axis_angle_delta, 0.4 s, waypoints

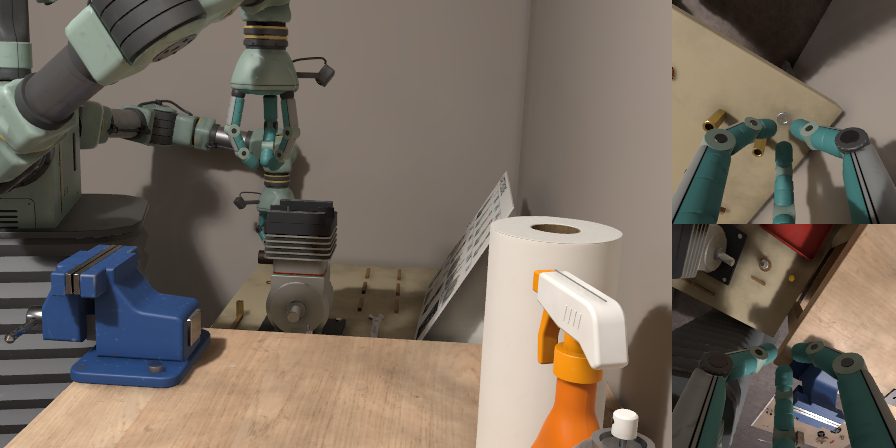R 400 -214 349, 0 0 -100, -25 -97 0, 16, tips 0 -16 147, 14 9 147, -14 8 146. L 483 512 42, 0 0 -100, -71 70 0, 17, tips 0 16 146, 14 -8 147, -14 -8 147. Base. Camera 314 -1334 494, 16 97 -21, 99 -16 3

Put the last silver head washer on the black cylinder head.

right position: 0.0 0.0 0.0; gripper: 1.7; thumb: 0.0 0.0 0.0; index: 0.0 0.0 0.0; middle: 0.0 0.0 0.0
left position: 0.0 -0.1 -2.8; rotation: 0.37 -0.93 0.00 0.6; gripper: 2.4; thumb: 0.0 0.4 0.0; index: 0.3 -0.2 0.0; middle: -0.3 -0.2 0.0
base: 0.0 0.0 0.0
